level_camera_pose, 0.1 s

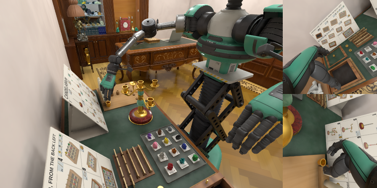R -195 481 743, -17 97 16, -20 12 -97, 43, tips 14 18 124, 24 76 126, 7 75 125, -10 40 66, -21 39 59. L 263 264 242, 0 100 -1, 91 0 40, 96, tips 15 12 123, 21 -106 124, 4 -106 125, -13 -107 122, -28 -104 102. Base. Camera 579, 0 53 85, 100 0 0
R451620436483597516480512403043t500500500i500500500m500500500r500500500l500500500 L566566311500600499591500540096t500500500i500500500m500500500r500500500l500500500 B500500500

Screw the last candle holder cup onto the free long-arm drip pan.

R447626436480597513491512401043i500501500l500501499
